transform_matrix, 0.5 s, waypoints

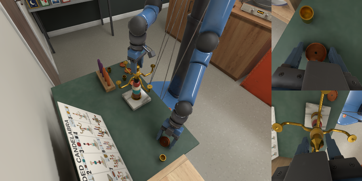R 482 154 1015, 1 0 -100, -91 -41 0, 45. L 507 483 760, 45 16 -88, 34 -94 0, 68. Base. Camera 783 640 1519, -33 -55 -77, -86 51 0
right matrix: 0.411 -0.912 0.005 0.482 -0.912 -0.411 -0.001 0.154 0.003 -0.004 -1.000 1.015; gripper: 0.045
left matrix: 0.827 0.343 0.445 0.507 0.302 -0.939 0.162 0.483 0.474 0.000 -0.881 0.760; gripper: 0.068
base: 0.000 0.000 0.000

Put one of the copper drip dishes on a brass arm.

right matrix: 0.976 -0.220 0.006 0.482 -0.220 -0.976 0.000 0.154 0.006 -0.001 -1.000 1.015
left matrix: 0.827 0.344 0.444 0.506 0.303 -0.939 0.163 0.482 0.473 0.000 -0.881 0.761; gripper: 0.047
